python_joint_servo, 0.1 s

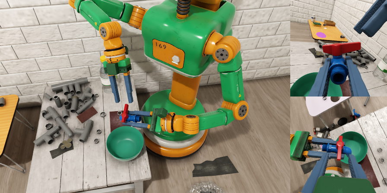R joints 126 41 -110 126 101 -54 66, 348 -36 275, 28 38 -88, 33 -90 -28, 40. L joints 7 30 -21 113 88 -51 147, 364 -14 199, 31 -92 -24, -85 -38 37, 28. Torso joints 379. Camera 702 313 839, -54 -39 -75, -59 81 0
right.servo_j([2.202, 0.724, -1.924, 2.193, 1.764, -0.944, 1.149])
right.gripper.move(0.040)
left.servo_j([0.118, 0.529, -0.365, 1.969, 1.543, -0.882, 2.560])
left.gripper.move(0.028)
torso.move(0.379)

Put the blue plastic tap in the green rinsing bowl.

right.servo_j([2.315, 0.570, -1.915, 2.166, 1.799, -1.002, 1.383])
left.servo_j([0.208, 0.522, -0.351, 1.843, 1.739, -1.022, 2.471])
left.gripper.move(0.000)
